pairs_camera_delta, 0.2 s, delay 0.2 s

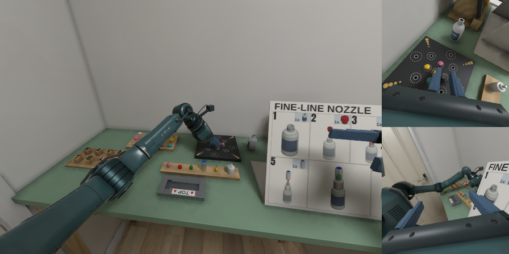R 296 35 259, -95 -8 31, 32 -33 89, 110. L 114 66 626, 69 57 44, 18 46 -87, 20. Base. Camera 1212, 0 -89 -46

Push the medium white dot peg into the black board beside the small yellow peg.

R: position x=+0 y=+0 z=+0 | L: position x=-43 y=-39 z=+10 rotation rx=-0.1 ry=-6.5 rz=-4.4 grip=+7 | base forward=+0 left=+0 turn_left=+0.0
